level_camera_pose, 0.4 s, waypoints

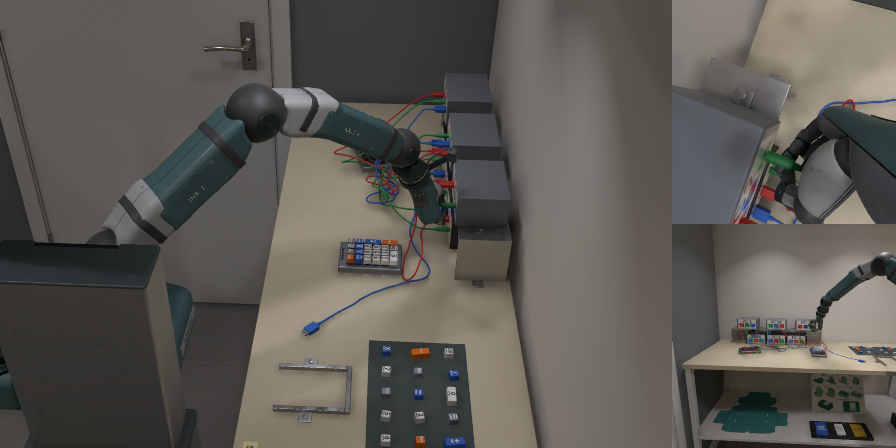R 240 1055 1473, 50 49 71, -5 84 -55, 0, tips 13 43 105, 20 47 108, 7 46 61. Base. Camera 1184, 0 60 80, 100 0 0
R560764618550549571495584445000t500500500i500500500m500500500 B500500500

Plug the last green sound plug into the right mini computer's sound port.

R560763618550549571496584445003t504487501i499517499m500498508 B500500499
